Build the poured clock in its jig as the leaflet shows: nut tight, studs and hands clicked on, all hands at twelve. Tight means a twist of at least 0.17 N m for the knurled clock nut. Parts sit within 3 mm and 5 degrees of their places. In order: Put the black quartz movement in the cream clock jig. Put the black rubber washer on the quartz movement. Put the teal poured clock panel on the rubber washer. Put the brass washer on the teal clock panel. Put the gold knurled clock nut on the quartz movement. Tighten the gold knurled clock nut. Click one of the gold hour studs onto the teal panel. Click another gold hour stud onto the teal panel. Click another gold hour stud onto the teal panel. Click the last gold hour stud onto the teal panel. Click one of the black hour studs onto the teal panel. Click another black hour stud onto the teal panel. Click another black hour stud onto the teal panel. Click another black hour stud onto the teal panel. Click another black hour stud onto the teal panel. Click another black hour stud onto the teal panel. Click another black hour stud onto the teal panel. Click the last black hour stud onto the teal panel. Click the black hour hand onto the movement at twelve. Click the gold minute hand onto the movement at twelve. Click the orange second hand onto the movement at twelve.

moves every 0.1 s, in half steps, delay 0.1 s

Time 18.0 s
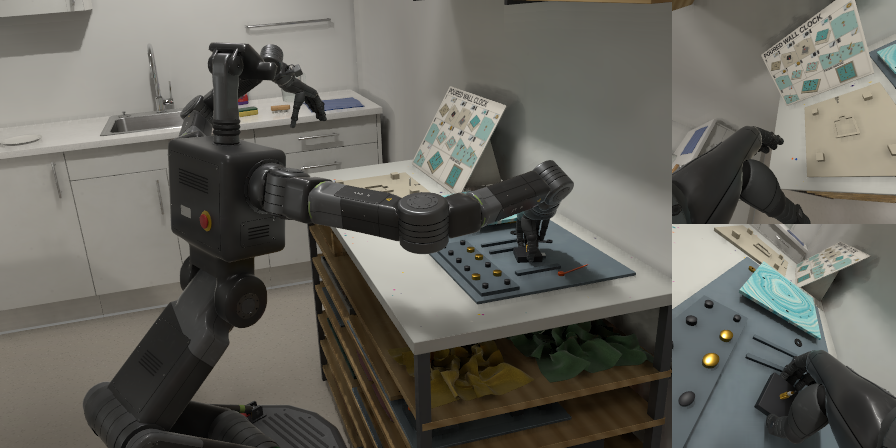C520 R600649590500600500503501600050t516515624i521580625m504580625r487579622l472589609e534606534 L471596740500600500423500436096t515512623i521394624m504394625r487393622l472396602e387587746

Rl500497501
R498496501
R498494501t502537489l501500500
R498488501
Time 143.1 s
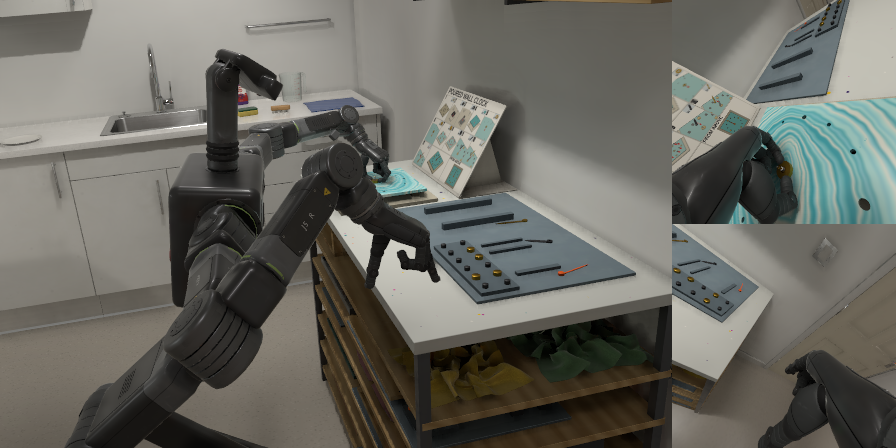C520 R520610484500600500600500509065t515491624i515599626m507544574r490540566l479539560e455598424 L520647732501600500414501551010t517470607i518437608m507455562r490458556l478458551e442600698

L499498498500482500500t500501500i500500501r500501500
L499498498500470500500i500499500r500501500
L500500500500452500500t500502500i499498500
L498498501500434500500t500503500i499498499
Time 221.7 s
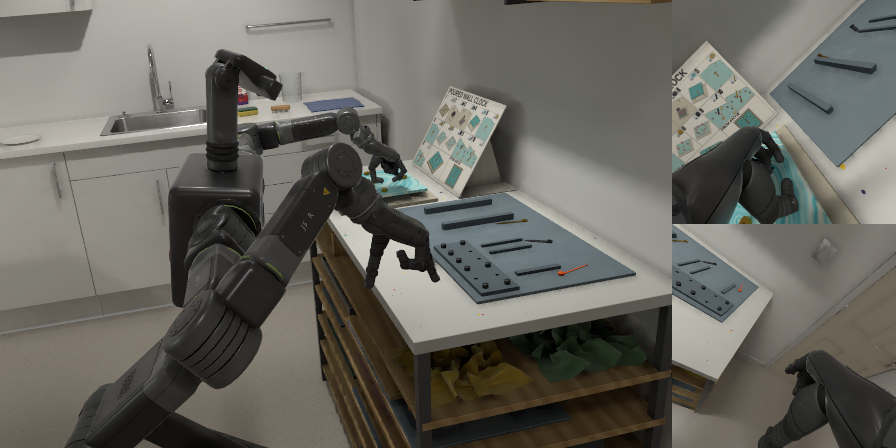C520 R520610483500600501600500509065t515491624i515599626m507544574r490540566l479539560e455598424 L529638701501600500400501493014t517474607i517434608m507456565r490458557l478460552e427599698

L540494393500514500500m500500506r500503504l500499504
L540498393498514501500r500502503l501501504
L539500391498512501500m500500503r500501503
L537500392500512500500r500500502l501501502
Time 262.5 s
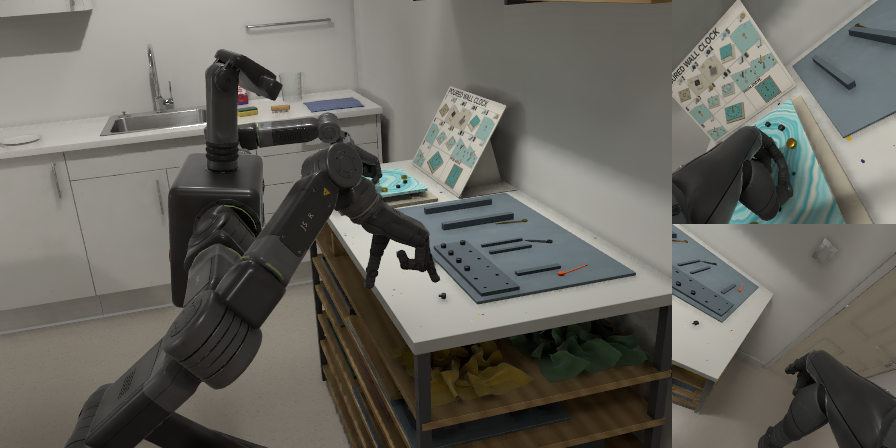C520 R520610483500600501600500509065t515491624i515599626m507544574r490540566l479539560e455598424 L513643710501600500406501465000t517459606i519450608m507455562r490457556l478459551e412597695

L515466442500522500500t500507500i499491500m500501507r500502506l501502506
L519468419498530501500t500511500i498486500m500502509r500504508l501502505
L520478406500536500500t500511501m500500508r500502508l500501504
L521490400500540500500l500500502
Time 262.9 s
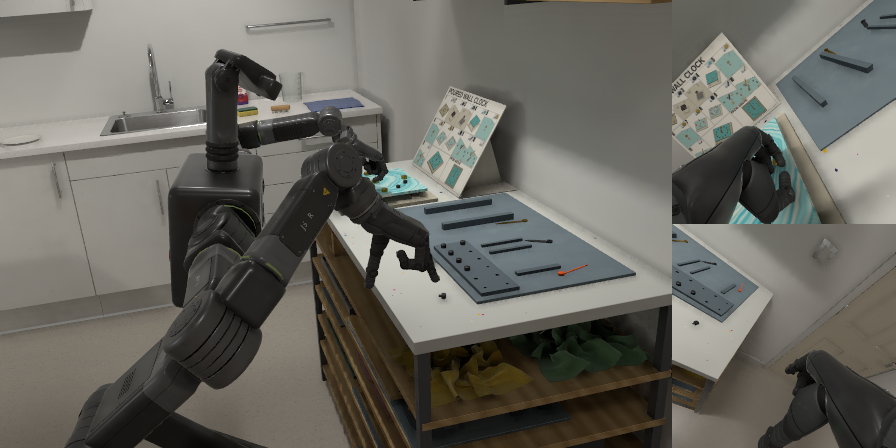C520 R520610483500600501600500509065t515491624i515599626m507544574r490540566l479539560e455598424 L516636696501600500402501482003t517467606i518439607m507457570r490460562l479461556e414597696

L523496399500540500500m500500502r500500502l500500502
L523498399498538501500m500500502r500500501
L523500399498538501500l500500502
L523500399500538500500
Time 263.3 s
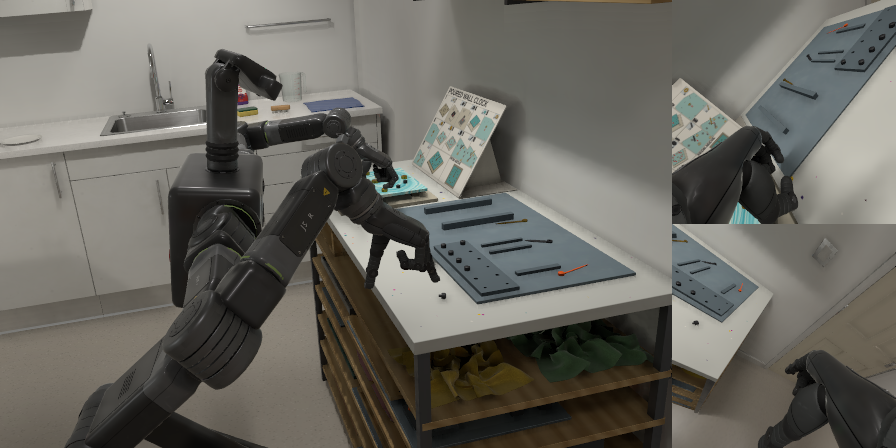C520 R520610483500600501600500509065t515491624i515599626m507544574r490540566l479539560e455598424 L521636675500600500401500511010t517471607i518435607m507457574r490460566l478461558e420598697

L521500400500540500500
L520498399500540500500
L522498398498538501500
L523500399498538501500e578504499
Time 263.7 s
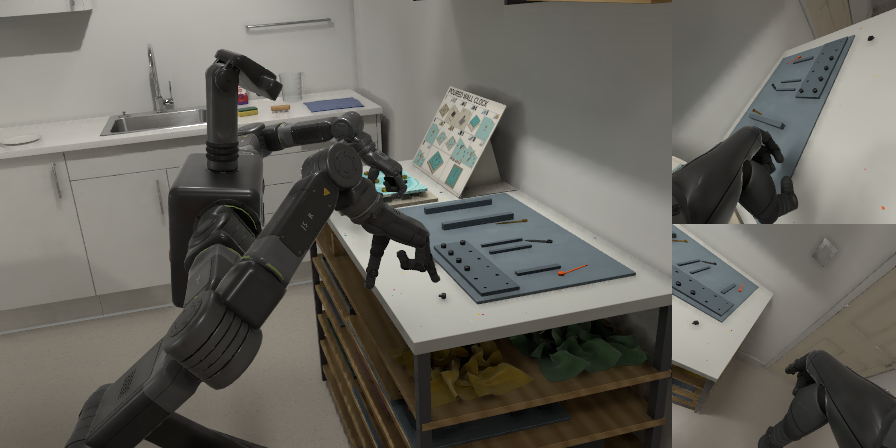C520 R520610483500600501600500509065t515491624i515599626m507544574r490540566l479539560e455598424 L525636653500600500408500539010t517471607i518435607m507457575r490460566l478461559e433600699

L522500402500538500500e577504493
L521498400499540498500e582506487
L520500399498540501500e589512483
L521498400500538500500e594508475
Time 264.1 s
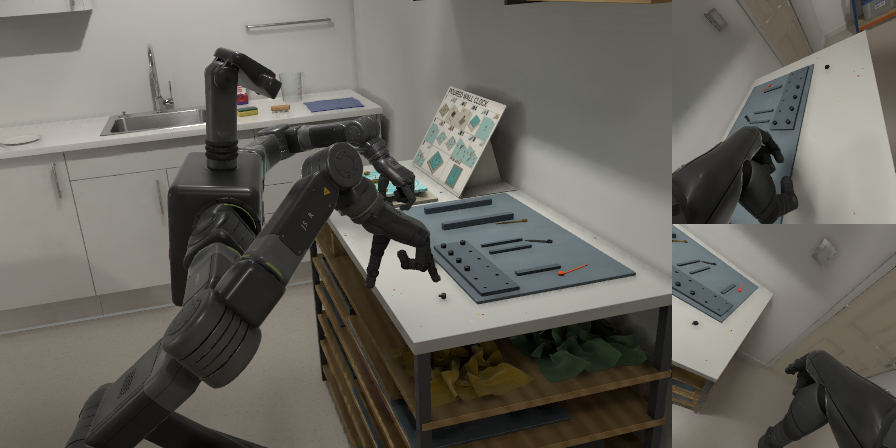C520 R520610483500600501600500509065t515491624i515599626m507544574r490540566l479539560e454597424 L529636632500600500423500564010t517471607i518435607m507457575r490460566l478461559e450601697

L521498400500538500500e594506468
L522498398499538498500e594504461
L521500400499538498500
L520498401499538498500
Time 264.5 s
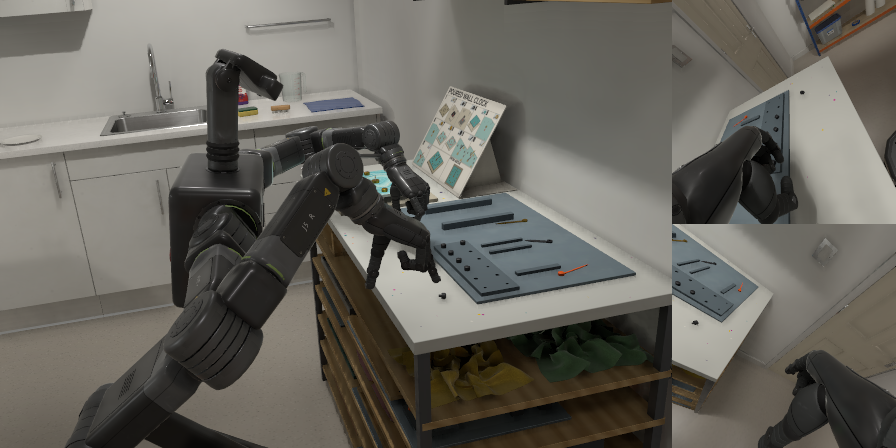C520 R520610483500600501600500509065t515491624i515599626m507544574r490540566l479539560e455598424 L534636610500600500444500583010t517471607i518435607m507457575r490460566l478461559e470603690

L520498401500538500500
L520500401498538501500
L520498399498540501500e581502426
L520498401499540498500e575498420
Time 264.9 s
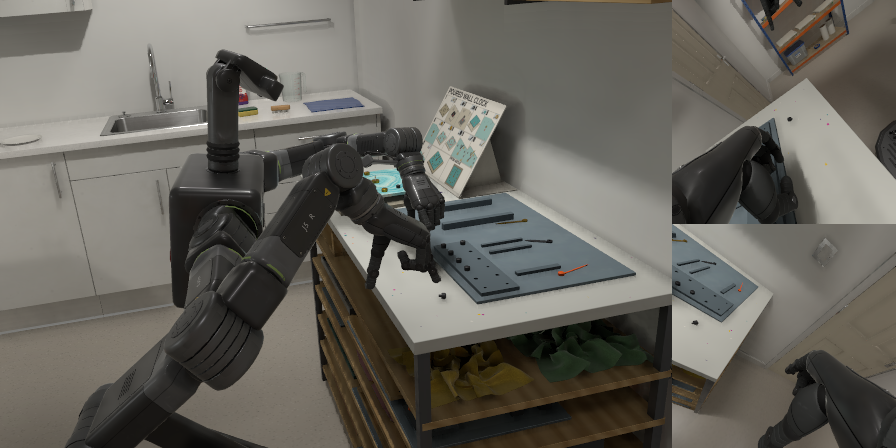C520 R520610483500600501600500509065t515491624i515599626m507544574r490540566l479539560e455598424 L539636589499600500469500595010t517471607i518435607m507457575r490460566l478461559e489604677

L520498401499538498500
L520500401499538498500
L520506401499538498500
L519518404499538498500
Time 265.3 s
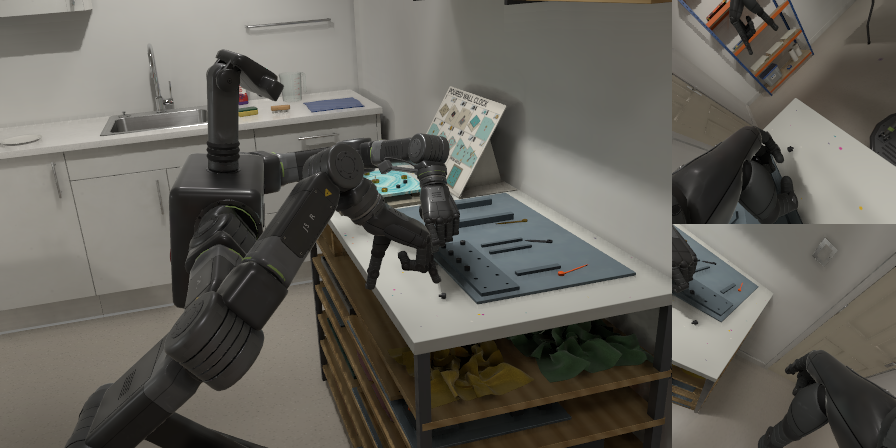C520 R520610483500600501600500509065t515491624i515599626m507544574r490540566l479539560e455598424 L543636567500600500498500600010t517471607i518435607m507457575r490460566l478461559e505605659

L514542419500532500500
L510564439500524500500e520528432
L506564465499514498500e508526461
L501548487
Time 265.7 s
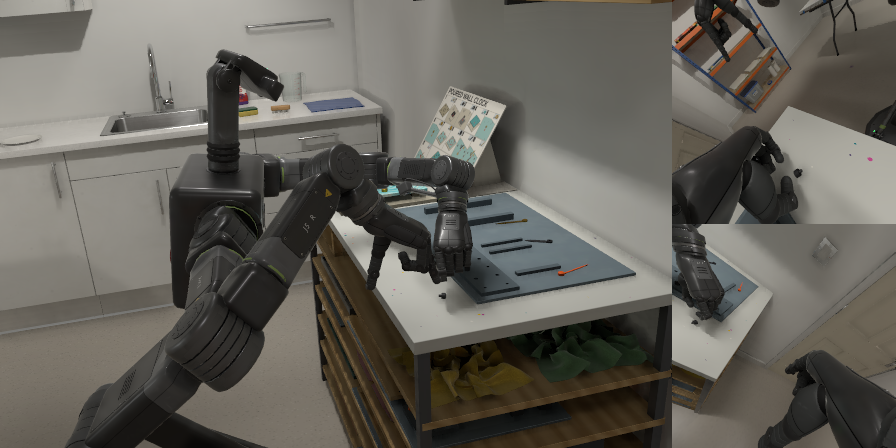C520 R520610483500600501600500509065t515491624i515599626m507544574r490540566l479539560e455598424 L546647551499600500520500598010t517471607i518435607m507457575r490460566l478461559e513609639

L498524501
hold
L498498501
hold
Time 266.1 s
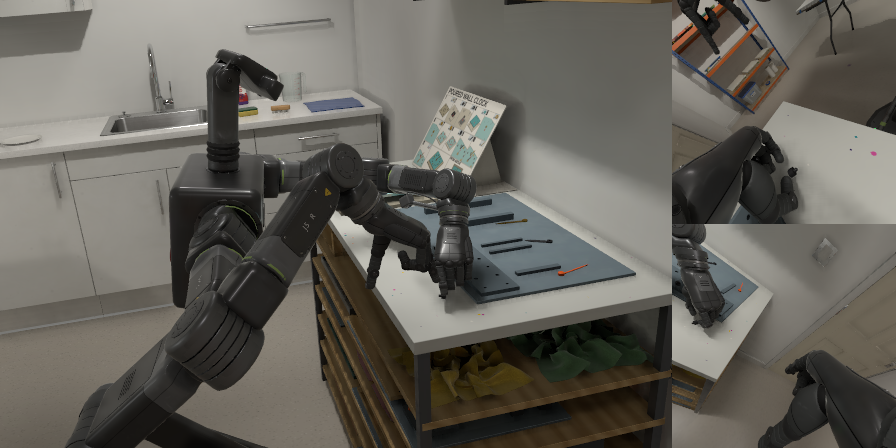C520 R520610483500600501600500509065t515491624i515599626m507544574r490540566l479539560e455598424 L546652550500600500521500598010t517471607i518435607m507457575r490460566l478461559e513613638

hold
hold
L496496505
L494496506
hold
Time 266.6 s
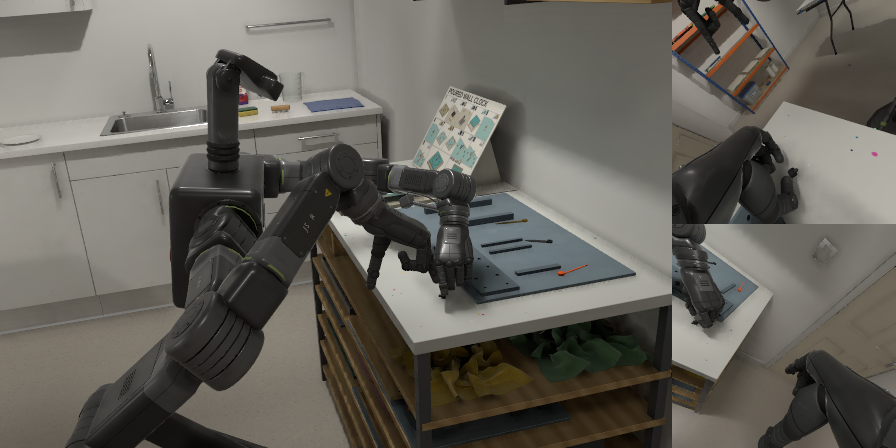C520 R520610483500600501600500509065t515491624i515599626m507544574r490540566l479539560e455598424 L546652550500600500520500598010t517471607i518435607m507457575r490460566l478461559e513613638

hold
L499498498502498506500
L499500498503496515500
L500502500505498523500
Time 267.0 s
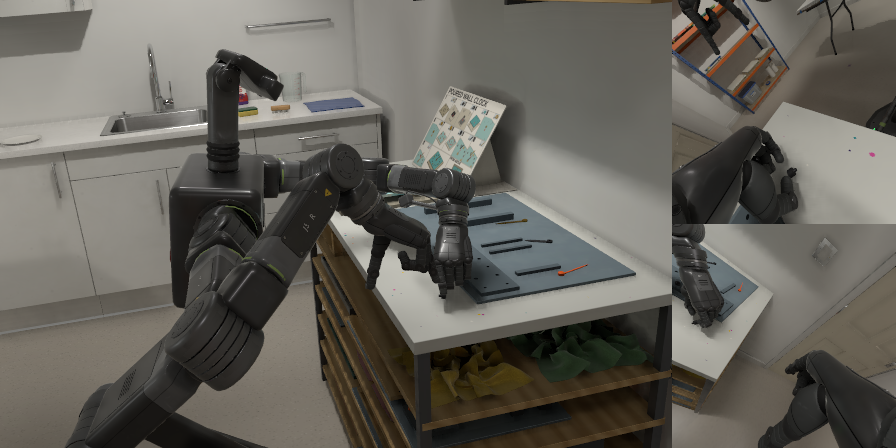C520 R520610483500600501600500509065t515491624i515599626m507544574r490540566l479539560e455598424 L546652551498600500520500598010t517471607i518435607m507457575r490460566l478461559e513613637

L500504500505500530500
L500504500506500532500
L498504501507500533500
L498504501506500534500
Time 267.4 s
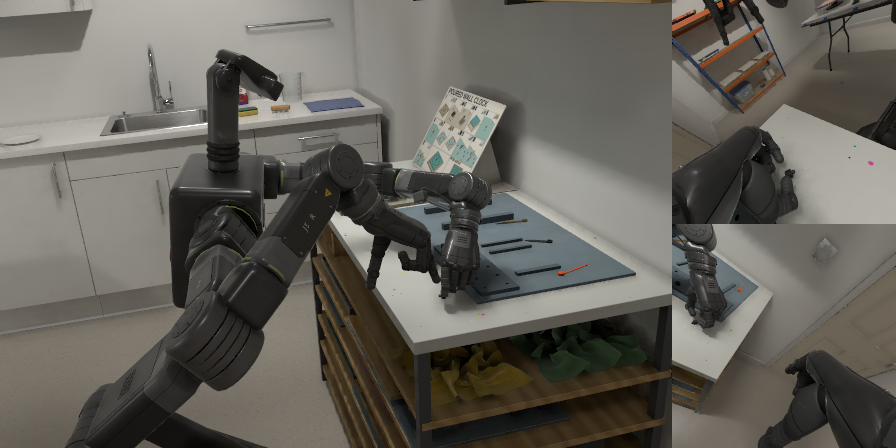C520 R520610483500600501600500509065t515491624i515599626m507544574r490540566l479539560e455598424 L546653550478597504519500598010t517471607i518435607m507457575r490460566l478461559e514613630

L498504501506500534500
L498506501506500532500
L498508501507500529500e502494444
L497512502504500521500e501492457
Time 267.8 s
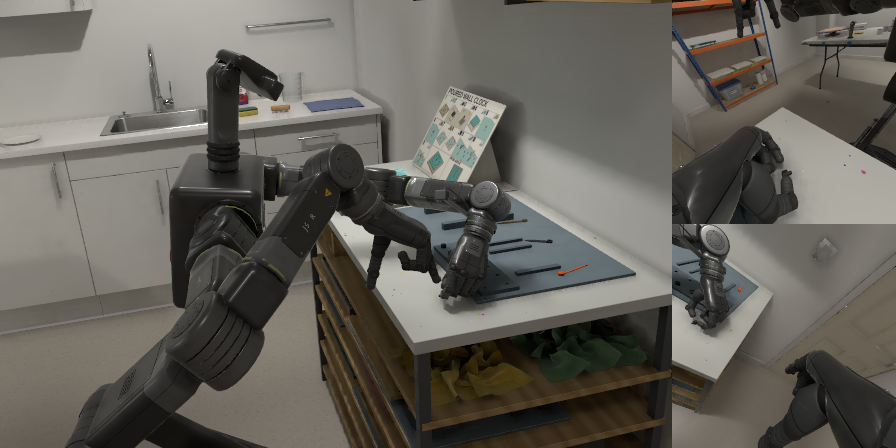C520 R520610483500600501600500509065t515491624i515599626m507544574r490540566l479539560e455598424 L545654550455589508519501598010t517471607i518435607m507457575r490460566l478461559e515614619

L498514504503500512500e500496471
L498512504e499502484
L498510501e499504491
L498504501500500500500l501500501
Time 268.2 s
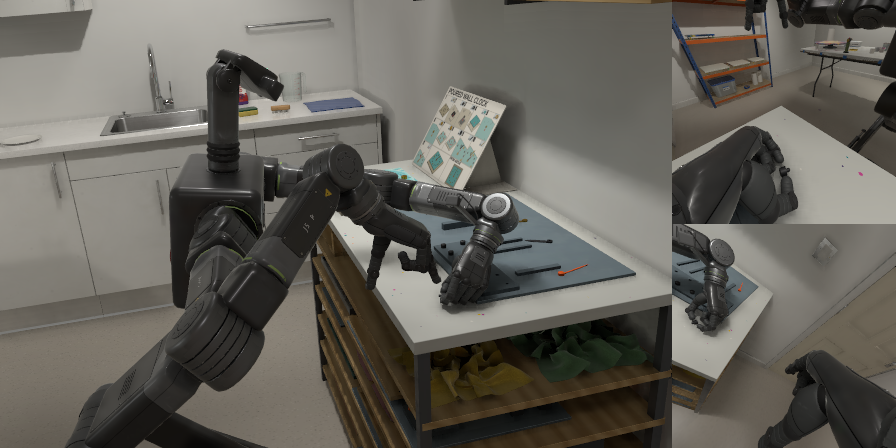C520 R520610483500600501600500509065t515491624i515599626m507544574r490540566l479539560e455598424 L544657551445583510519500598010t517471607i518435607m507457575r490460566l478461559e515614612

hold
hold
Lt500497500i500502500
Lt500495500i501505501
hold
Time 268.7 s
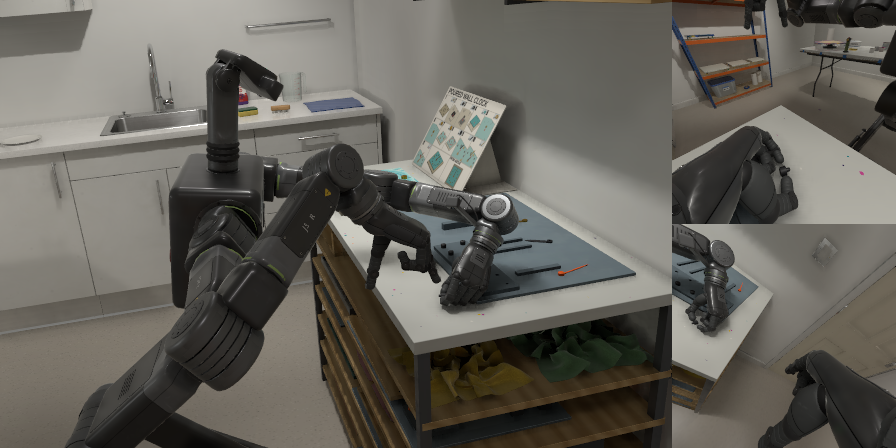C520 R520610483500600501600500509065t515491624i515599626m507544574r490540566l479539560e455598424 L544657550445583510519500598007t518469607i518437608m507457575r490460566l479461560e515614612

Li501505500
Li501506500
Lt500499500
Lt500502499i500501499
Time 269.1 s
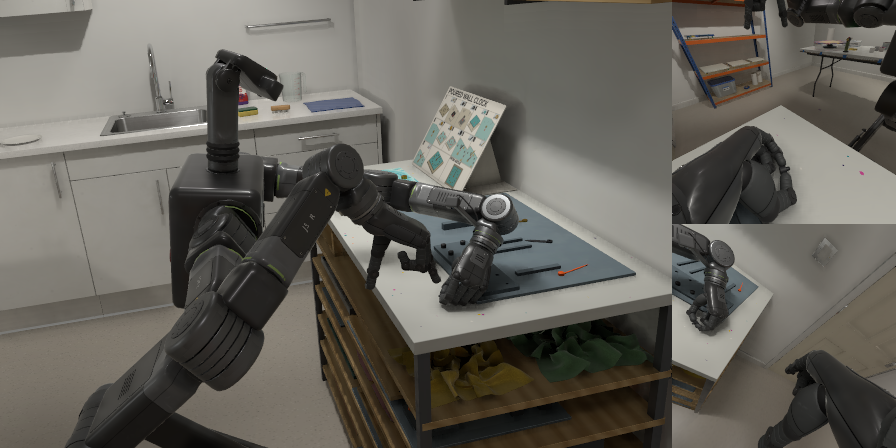C520 R520610483500600501600500509065t515491624i515599626m507544574r490540566l479539560e455598424 L544657550446583510519500598002t518466607i519442609m507457575r490460566l479461560e515614612

Lt500499498i500502497m500500498r500499498l500500498
Lt500497498i500503497m500500497r500500497
Ll500500497
Lt500496499i500504499m500500497r500500497
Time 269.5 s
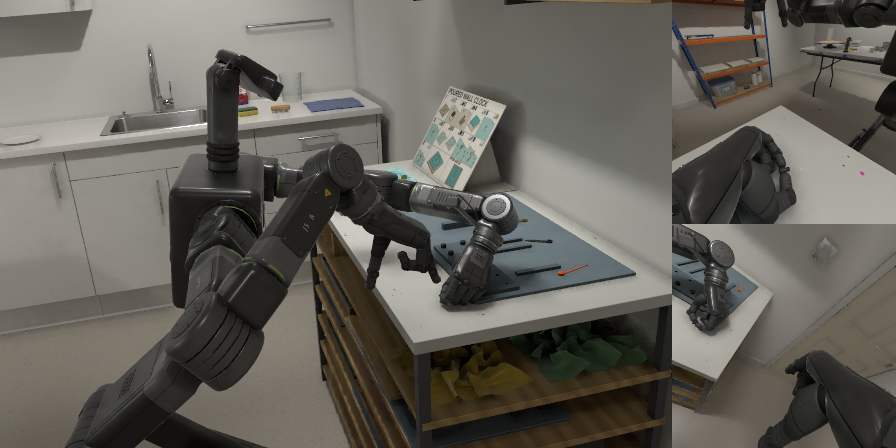C520 R520610483500600501600500509065t515491624i515599626m507544574r490540566l479539560e455598424 L544657550446583510519500598002t518466606i519443607m507456572r491460564l479461558e515614612

Lm500500497r500500497l500500498
Lm500500497l500500498
Lt501496498i501505498m500500497r500500497l500500498
L499498503500498500500
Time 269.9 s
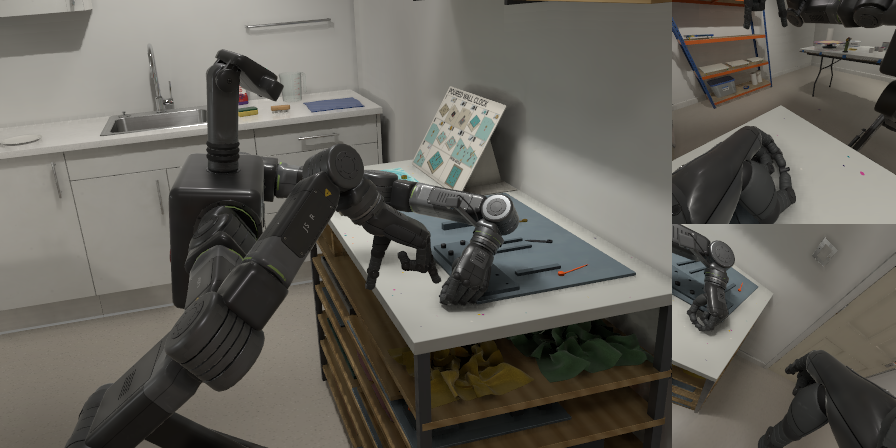C520 R520610483500600501600500509065t515491624i515599626m507544574r490540566l479539560e455598424 L544657550445583510519500598001t518466606i518443608m507456569r491460561l479460555e515614612

L499490503499498498500m500500497r500500497l500499498
L499482506498498494500
L498482504496498483500m500500497r499499498l500499498
L497488502495500474500t500498499i501503498m500499498
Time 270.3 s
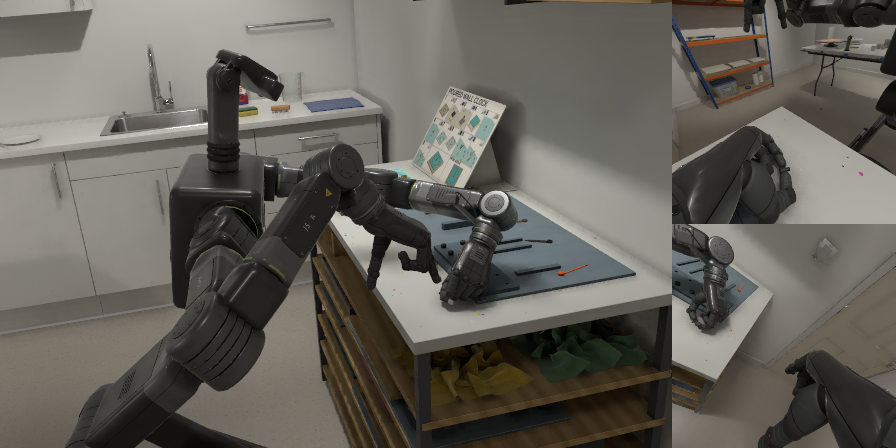C520 R520610483500600501600500509065t515491624i515599626m507544574r490540566l479539560e455598424 L545655551448585509518500598001t518466606i519443608m507456566r491460558l479459553e515613614

L497494502495500470500i500502499m500499500r499498500
L498494501494500468500m500500502r500499501l500500501
L498496501493500467500t500499500i500503499r500499502e495490551
L497496502493500467500m500500502l500501502
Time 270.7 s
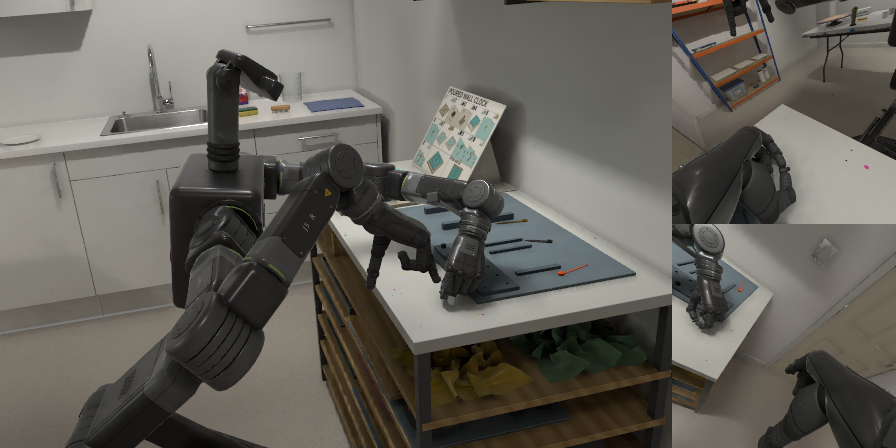C520 R520610483500600501600500509065t515491624i515599626m507544574r490540566l479539560e455598424 L545655550468595506519500598001t518466606i518442608m507456566r490459558l478459553e515612625

L495496503493500467500
L497496502493500467500
L498496501493500467500
L497496502494500468500
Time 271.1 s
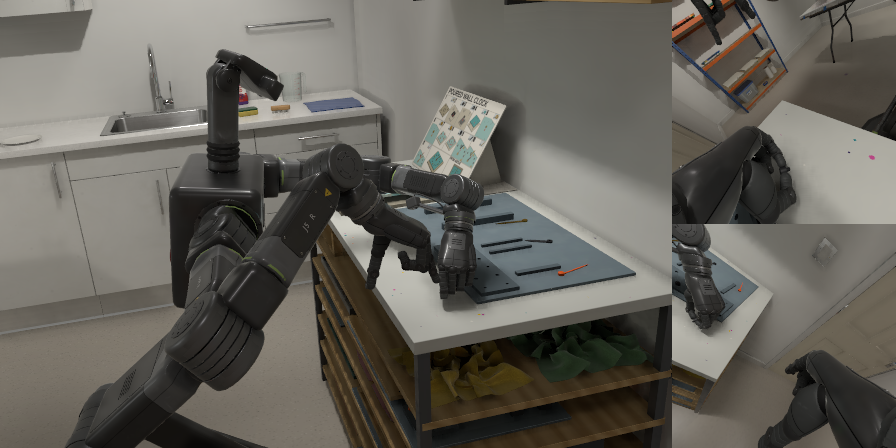C520 R520610483500600501600500509065t515491624i515599626m507544574r490540566l479539560e455598424 L546655550495600501519500598002t518466607i518443608m507456567r490458560l478460554e513611637

L497496502494500468500
L497498502493500467500e490490535
L497498502493500467500
L497498502494500468500
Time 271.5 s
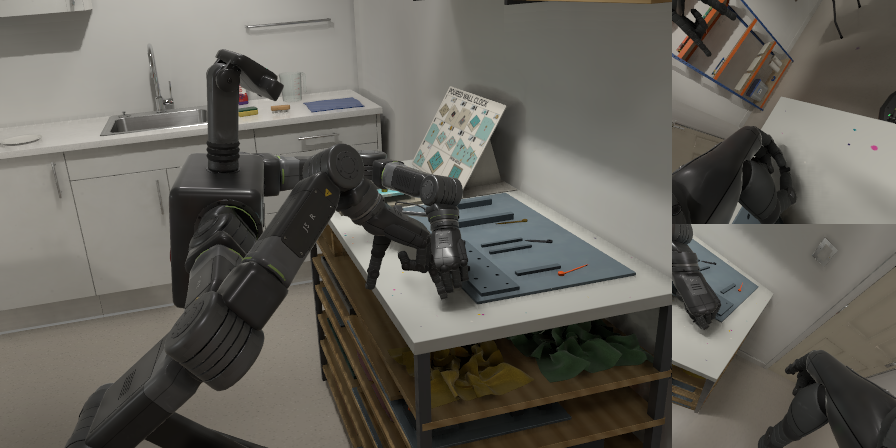C520 R520610483500600501600500509065t515491624i515599626m507544574r490540566l479539560e455598424 L547654550516599497519500598002t518466607i518443608m507456567r490458560l478460554e511610643

L497498502494500468500
L497498502493500467500
L497498502493500467500
L497500502495500467500
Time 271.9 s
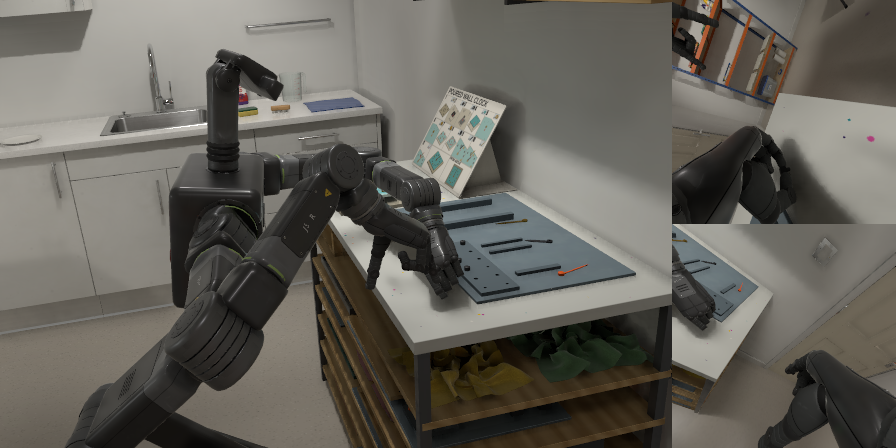C520 R520610483500600501600500509065t515491624i515599626m507544574r490540566l479539560e455598424 L547654550539592492519501598002t518466607i518443608m507456567r490458560l478460554e509609649

L497500502495500467500
L497498502493500467500
L498498504493500467500
L497500502494500468500
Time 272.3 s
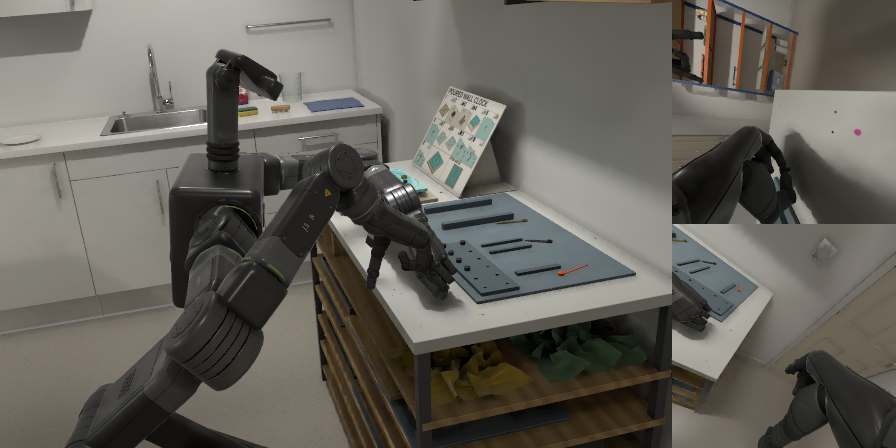C520 R520610483500600501600500509065t515491624i515599626m507544574r490540566l479539560e455598424 L548653550560579488519500598002t518466607i518443608m507456567r490458560l478460554e507612654

L497500502494500468500
L497502502495500470500
L497502502496500476500
L499504503497500485500
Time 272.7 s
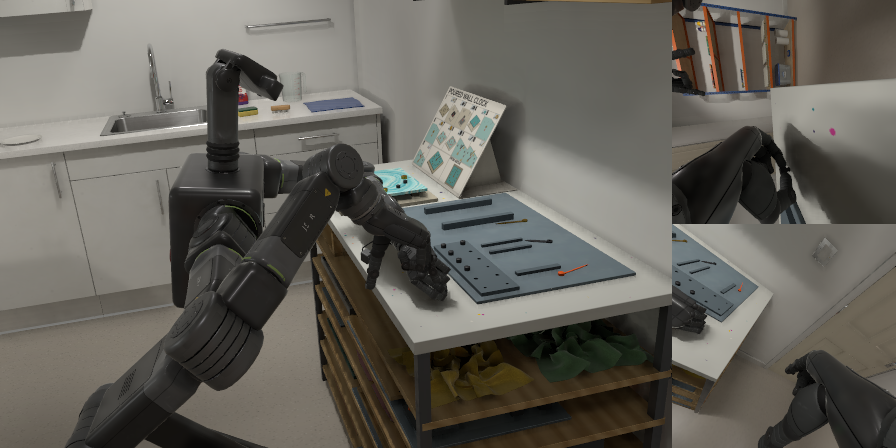C520 R520610483500600501600500509065t515491624i515599626m507544574r490540566l479539560e455598424 L548654550576564485519500598002t518466607i518443608m507456567r490458560l478460554e503620657

L498506501
L499508503
hold
hold
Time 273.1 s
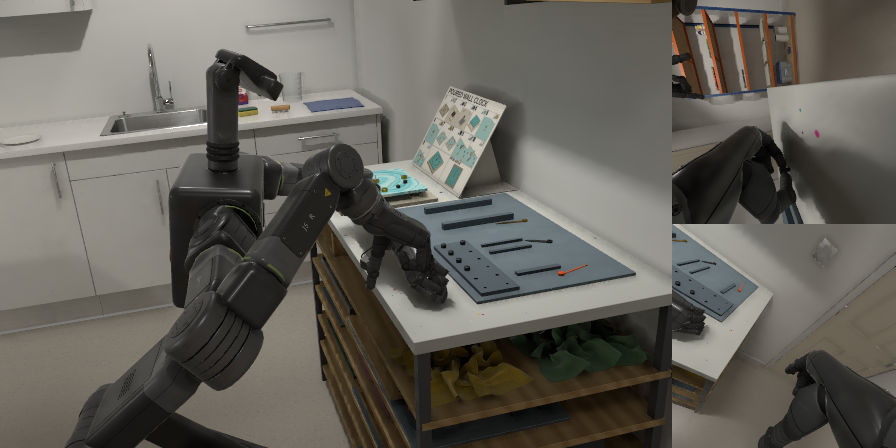C520 R520610483500600501600500509065t515491624i515599626m507544574r490540566l479539560e455598424 L548655550578560485519500598002t518466607i518443608m507456567r490458560l478460554e502624657

hold
hold
hold
L501500502
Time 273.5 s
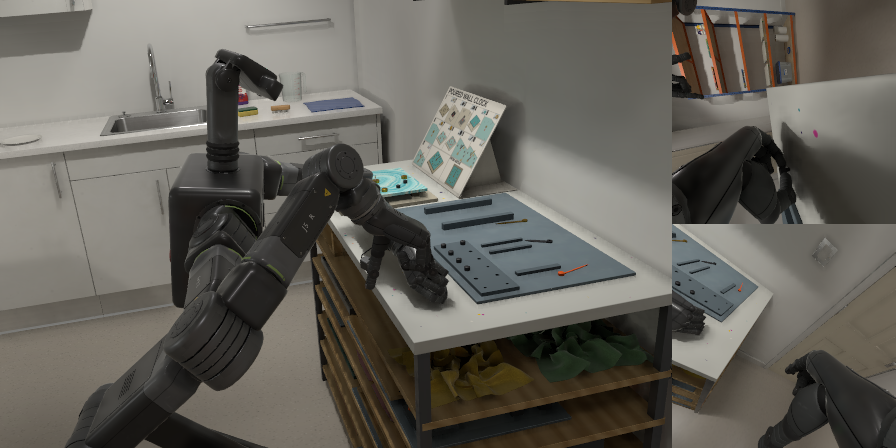C520 R520610483500600501600500509065t515491624i515599626m507544574r490540566l479539560e455598424 L548655550578560485519500598002t518466607i518443608m507456567r490458560l478460554e502624657

hold
hold
hold
Lt500499499i501502499
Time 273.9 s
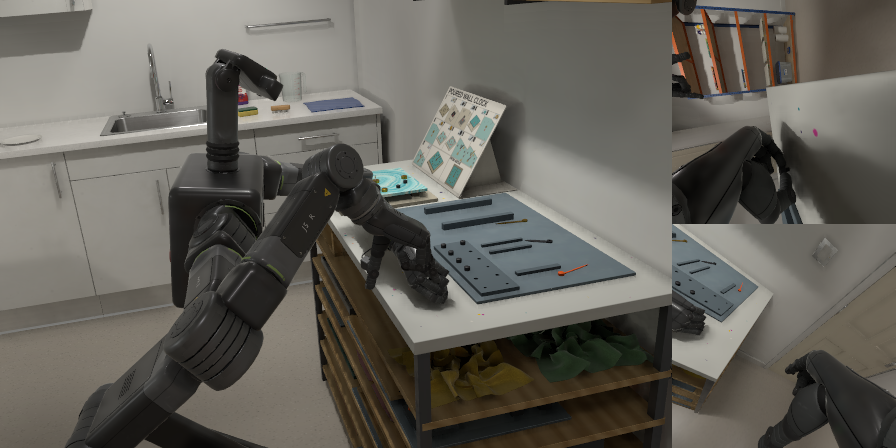C520 R520610483500600501600500509065t515491624i515599626m507544574r490540566l479539560e455598424 L548655550578560485519500598002t518466606i518443608m507456567r490458560l478460554e502624657

Lt501500500i500501500
Lt500501500i500499500
Lt500502500i499498500
Lt500503501i500497500
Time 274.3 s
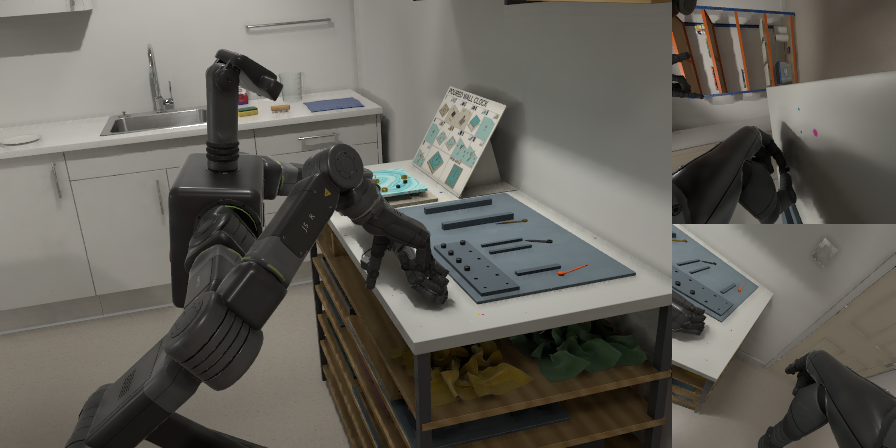C520 R520610483500600501600500509065t515491624i515599626m507544574r490540566l479539560e455598424 L548655550578560485519500598003t518467606i518442608m507456567r490458560l478460554e502624657

Lt500504501i499497500
Lt500504500i499495500m500500501r500500501l500500501
L498498501t500502500m500501503r500500502l500500502
Lt500500499
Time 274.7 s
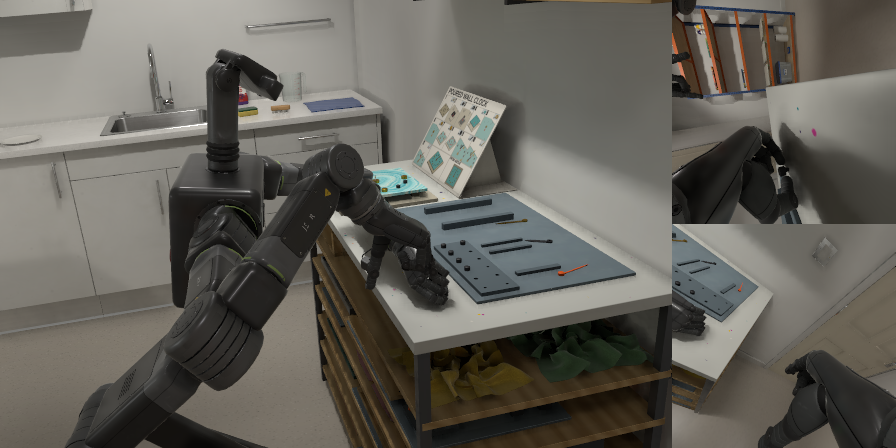C520 R520610483500600501600500509065t515491624i515599626m507544574r490540566l479539560e455598424 L548655550578560485519500598010t518471607i518437608m507456568r490458560l478460555e502624657

Lm500500504r500500502
Lr500500502l500500502
Lt500499500i500500499m499500503r500500502
Lr500500502
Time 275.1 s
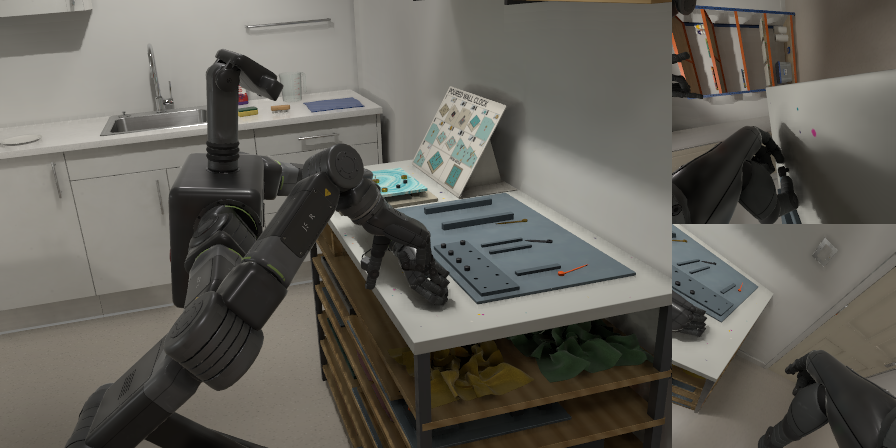C520 R520610483500600501600500509065t515491624i515599626m507544574r490540566l479539560e455598424 L548655550578560485519500598010t518471606i517436608m507456572r490458563l478460557e502624657

Lm500500502r500500502l501500501
L498492501m500500501l501500501
L498480501500500504500m500500501r500501501
L498476501502500511500r500501501e515460497
L501482502504500521500l500501501
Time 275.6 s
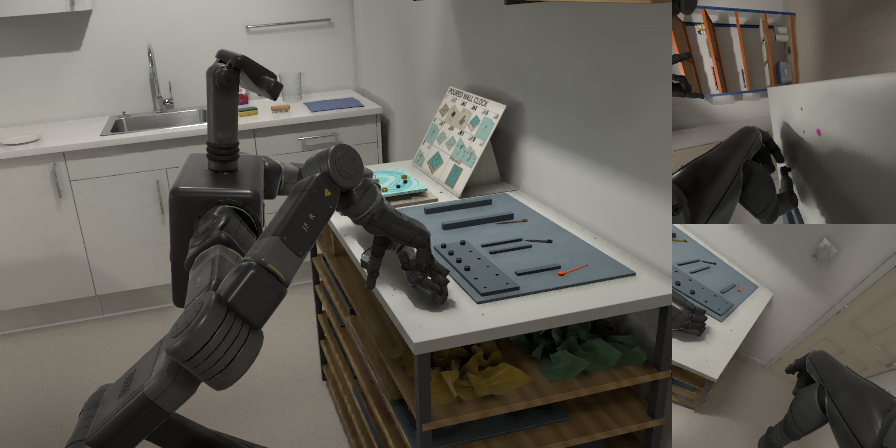C520 R520610483500600501600500509065t515491624i515599626m507544574r490540566l479539560e455598424 L548654550578561485519500598009t518470606i518436608m506457574r490459565l479460559e502622657

L501490502505500530500
L501494502506500532500
L499494503507500533500
L498494501506500534500
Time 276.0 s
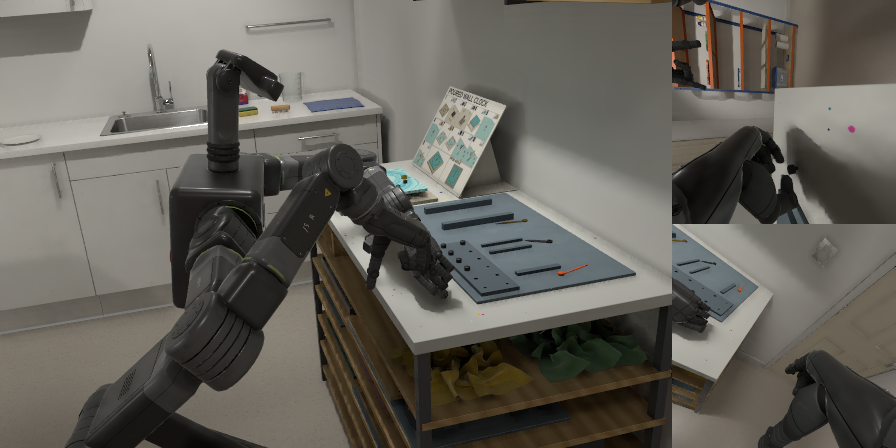C520 R520610483500600501600500509065t515491624i515599626m507544574r490540566l479539560e455598424 L548652550565575488519500598009t518470606i518436608m506457574r490460566l478461559e506612655

L500494500505500533500
L500496500506500532500
L501496502506500534500
L499496503506500534500
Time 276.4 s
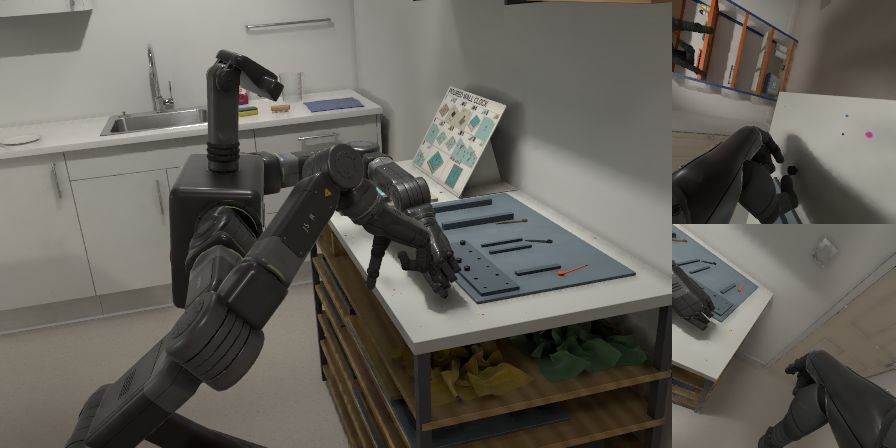C520 R520610483500600501600500509065t515491624i515599626m507544574r490540566l479539560e455598424 L548652550545589492519500598009t518470606i518436608m506457574r490460566l478461560e509606651

L498496501505500533500
L498496501506500532500
L500496500506500532500
L500496500506500532500
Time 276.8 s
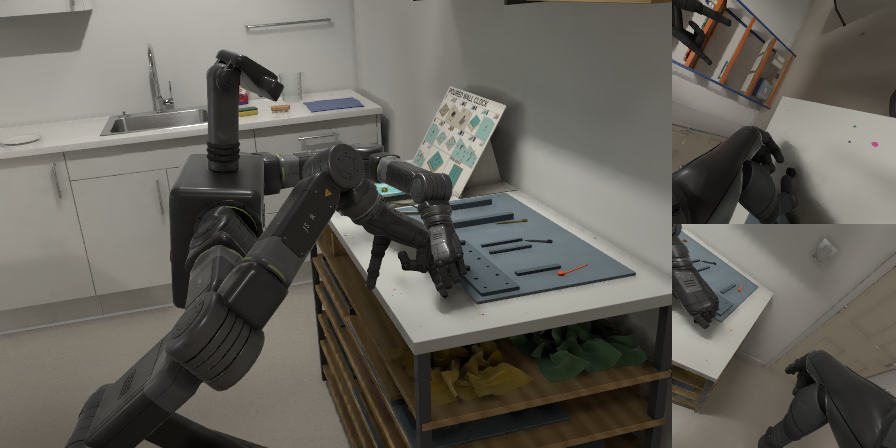C520 R520610483500600501600500509065t515491624i515599626m507544574r490540566l479539560e455598424 L547652551522598495519500598009t518470606i518436608m506457574r490460566l478461560e511606646

L498496501505500526500e509496473
L499496503504500517500
L499496503502500511500
L498498501502498506500
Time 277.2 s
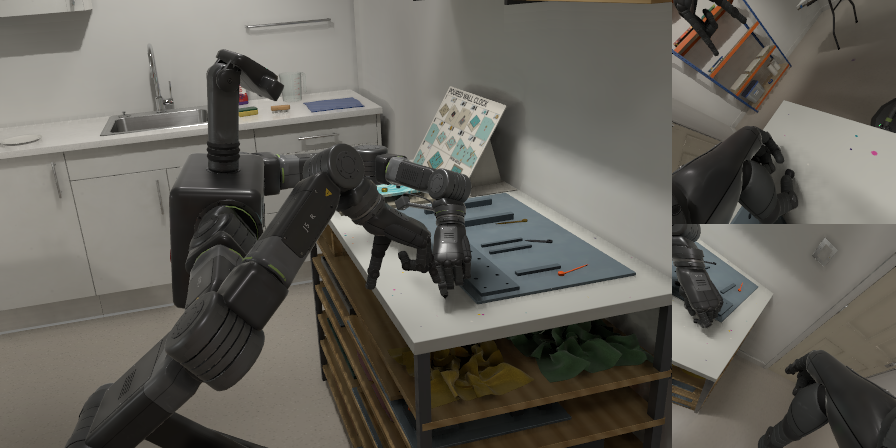C520 R520610483500600501600500509065t515491624i515599626m507544574r490540566l479539560e455598424 L546652551503600499519500598009t518470606i518436608m506457574r490460566l478461560e513606640

hold
L498498501501500502500
hold
hold
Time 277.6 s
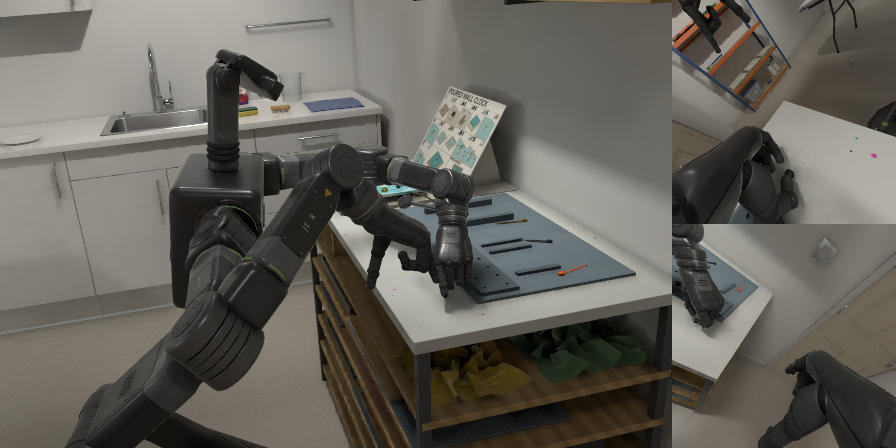C520 R520610483500600501600500509065t515491624i515599626m507544574r490540566l479539560e455598424 L546652551500600500519500598009t518470606i518436608m506457574r490460566l478461560e513606639

hold
hold
hold
L497496502
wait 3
L501496502499496498500
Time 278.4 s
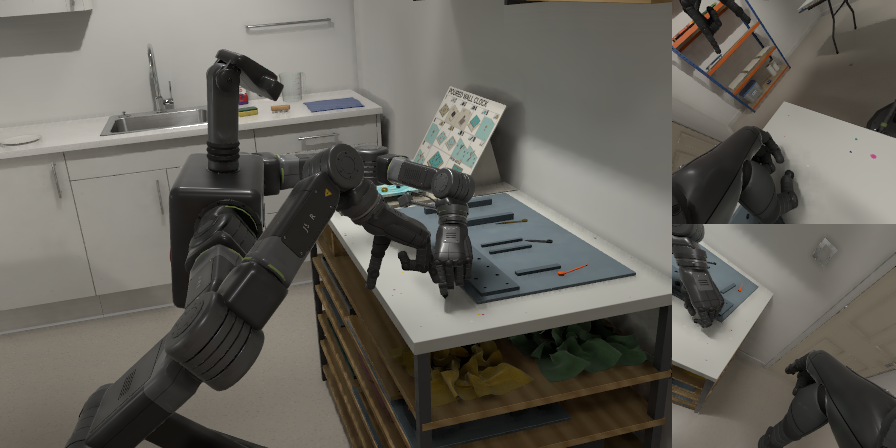C520 R520610483500600501600500509065t515491624i515599626m507544574r490540566l479539560e455598424 L546651551500600500519500598009t518470606i518436608m506457574r490460566l478461560e513606639

L504494502499494498500
hold
hold
hold
L498512501
